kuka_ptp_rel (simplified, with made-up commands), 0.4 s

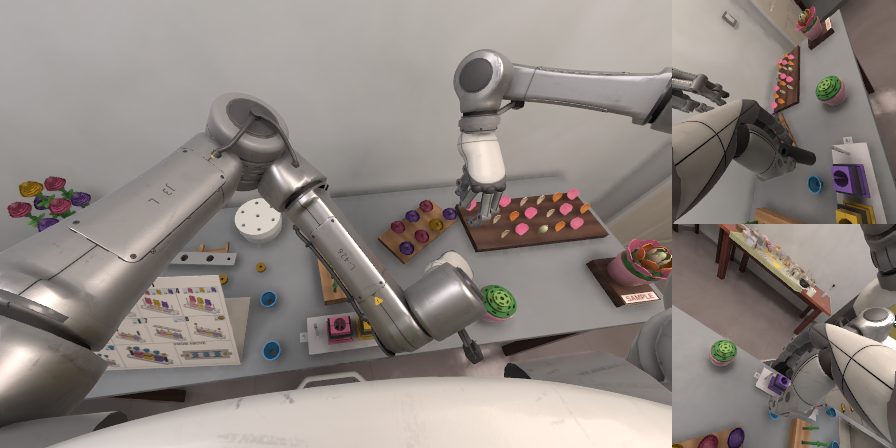R joints 68 71 -76 98 -67 105 41, 452 -322 341, 0 0 -100, -100 -1 0, 58, tips 13 14 134, 26 88 136, 7 88 135, -11 44 71. L joints 88 -3 -105 120 29 -84 91, 322 -232 239, 23 16 -96, -54 84 1, 16, tips 16 -35 134, 26 -69 135, 7 -67 135, -11 -47 60. Torso joints 918. Base. Head -6 55. Camera 127 -12 785, 56 -6 -82, -11 -99 0

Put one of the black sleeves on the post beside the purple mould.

R: PTP_REL {A1 -0.07, A2 -0.04, A3 -0.03, A4 -0.03, A5 -0.07, A6 -0.08, A7 -0.04}
R: GRIP(58.1)
L: PTP_REL {A1 -13.52, A2 -4.29, A3 0.27, A4 -8.87, A5 -7.20, A6 -1.75, A7 -10.84}
L: GRIP(1.7)
SET_torso({t1 1.0})
